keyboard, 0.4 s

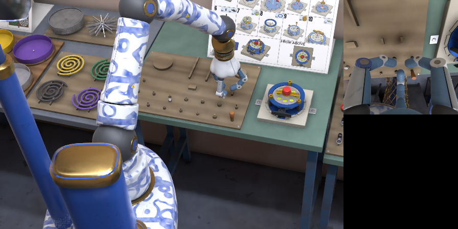R 45 1261 1324, 1 100 1, 59 0 -81, 20, tips 0 -18 132, 16 9 132, -16 9 132. Base. Camera 1317, -7 71 70, 99 10 0

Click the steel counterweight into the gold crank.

> a91 f16 w14 q9 z2
